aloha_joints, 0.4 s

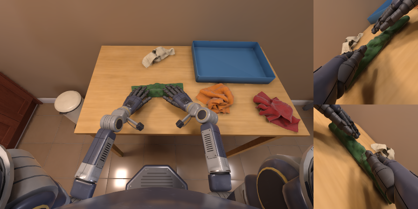R joints 9 -5 -10 94 40 -42 -50, 479 -92 861, 30 19 -93, 79 50 36, 30, tips 56 104 74, 27 144 97, 5 154 102, -17 145 97, -40 123 85. L joints -38 -11 24 98 21 -31 -20, 467 88 862, 33 -15 -93, -85 38 -36, 29, tips 57 -103 74, 26 -141 101, 5 -153 102, -18 -144 97, -40 -120 88. Torso joints 677. Base. Head 0 60. Camera 99 0 1522, 50 0 -87, 0 -100 0
[-0.657, -0.192, 0.416, 1.706, 0.367, -0.539, -0.341, 0.30, 0.057, -0.103, 0.074, 0.026, -0.141, 0.101, 0.005, -0.153, 0.102, -0.018, -0.144, 0.097, -0.040, -0.120, 0.088, 0.151, -0.091, -0.171, 1.639, 0.689, -0.737, -0.870, 0.31, 0.056, 0.104, 0.074, 0.027, 0.144, 0.097, 0.005, 0.154, 0.102, -0.017, 0.145, 0.097, -0.040, 0.123, 0.085, 0.677, 0.000, 0.000, 0.000, 0.000, 1.045]

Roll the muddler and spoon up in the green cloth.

[-0.675, -0.197, 0.425, 1.620, 0.433, -0.441, -0.407, 0.29, 0.055, -0.104, 0.074, 0.027, -0.143, 0.097, 0.004, -0.153, 0.103, -0.018, -0.144, 0.098, -0.040, -0.122, 0.086, 0.147, -0.094, -0.165, 1.557, 0.770, -0.666, -0.975, 0.31, 0.055, 0.104, 0.075, 0.027, 0.143, 0.098, 0.005, 0.154, 0.102, -0.018, 0.145, 0.097, -0.040, 0.123, 0.085, 0.677, 0.000, 0.000, 0.000, -0.001, 1.045]
